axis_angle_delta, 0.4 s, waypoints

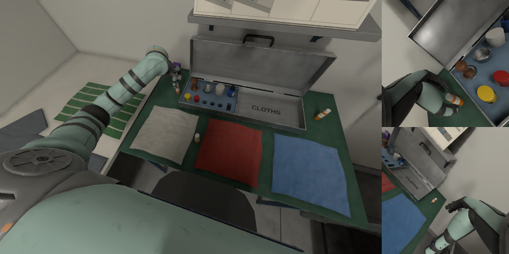R 297 -458 324, 0 0 -100, 100 0 0, 81, tips 13 -10 103, 18 89 104, 3 90 105. L 572 245 93, -1 -1 -100, -100 1 1, 39, tips 12 -14 105, 18 -65 105, 3 -65 105. Base. Head 17 54. Camera 128 21 542, 44 17 -88, 29 -96 -4

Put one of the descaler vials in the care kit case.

right position: 0.0 -0.1 -0.1
left position: 1.7 1.3 -3.2; rotation: 0.72 -0.55 0.43 0.3; gripper: 3.8; thumb: 0.0 0.0 0.0; index: 0.0 -0.1 0.0; middle: 0.0 0.0 0.0
base: 0.0 0.0 0.0
head: -0.1 0.0
